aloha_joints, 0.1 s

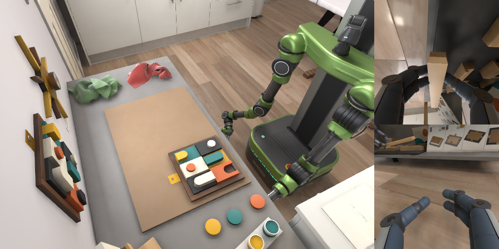R joints 62 2 49 53 -109 -39, 378 -324 90, 86 40 -31, 42 -91 0, 22, tips 0 -20 145, 12 19 146, -12 19 146. L joints 8 22 55 52 -37 154, 680 177 155, 16 -54 -83, 99 7 14, 20, tips 0 19 144, 12 -19 146, -12 -18 146. Torso joints 38. Base. Camera 1030 560 1542, -26 -60 -76, -91 42 -1
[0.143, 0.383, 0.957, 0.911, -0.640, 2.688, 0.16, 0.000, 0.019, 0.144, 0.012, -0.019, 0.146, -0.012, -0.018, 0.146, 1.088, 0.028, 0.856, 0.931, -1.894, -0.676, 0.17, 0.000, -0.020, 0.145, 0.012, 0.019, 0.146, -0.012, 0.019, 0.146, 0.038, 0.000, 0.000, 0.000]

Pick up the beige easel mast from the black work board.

[0.191, 0.176, 1.156, 1.223, -0.475, 2.476, 0.04, 0.000, -0.002, 0.135, 0.012, 0.001, 0.138, -0.012, 0.000, 0.139, 1.088, 0.028, 0.856, 0.931, -1.894, -0.675, 0.17, 0.000, -0.020, 0.146, 0.012, 0.019, 0.146, -0.012, 0.019, 0.146, 0.038, 0.000, 0.000, 0.000]
